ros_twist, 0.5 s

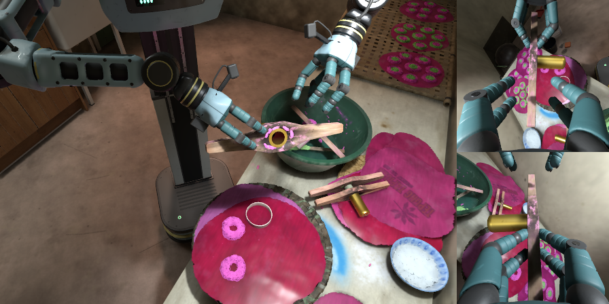R 505 101 471, 42 70 -57, 83 -4 56, 10, tips 18 -12 130, 19 14 130, -19 15 130, -19 -12 130. L 482 236 513, 42 -60 -68, -85 0 -53, 54, tips 19 35 131, 19 -35 131, -19 -35 131, -19 35 131. Camera 879 -62 917, -60 18 -78, 29 96 -1

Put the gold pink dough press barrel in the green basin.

right_twist: {linear: {x: 0.000, y: -0.001, z: 0.000}, angular: {x: 0.00, y: 0.00, z: 0.00}}
right_gripper: {position: 0.000}
right_thumb: {thumb_x: 0.000, thumb_y: 0.000, thumb_z: 0.000}
right_index: {index_x: 0.000, index_y: 0.000, index_z: 0.000}
right_middle: {middle_x: 0.000, middle_y: 0.000, middle_z: 0.000}
right_ring: {ring_x: 0.000, ring_y: 0.000, ring_z: 0.000}
left_twist: {linear: {x: 0.033, y: -0.043, z: -0.048}, angular: {x: 0.01, y: -0.06, z: -0.03}}
left_gripper: {position: 0.036}
left_thumb: {thumb_x: 0.000, thumb_y: -0.019, thumb_z: 0.000}
left_index: {index_x: 0.000, index_y: 0.019, index_z: 0.000}
left_middle: {middle_x: 0.000, middle_y: 0.020, middle_z: 0.000}
left_ring: {ring_x: 0.000, ring_y: -0.019, ring_z: 0.001}
